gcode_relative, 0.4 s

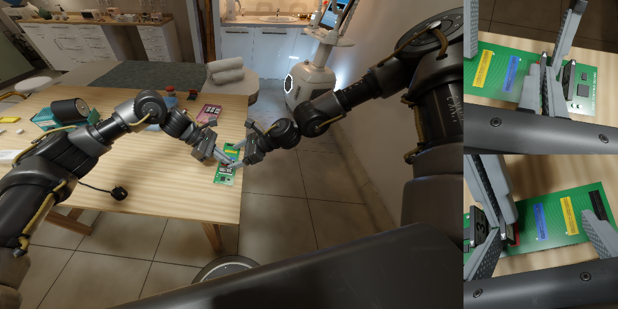R 495 -107 882, 29 68 -67, 92 -39 0, 92. L 473 -70 898, -28 -66 -69, -92 38 0, 5. Base. Camera 125 -17 1334, 64 -14 -76, -21 -98 0

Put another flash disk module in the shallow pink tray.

T2 G91 G1 X28.2 Y5.7 Z29.4 A0.6 B-2.3 C7.2 S0.3
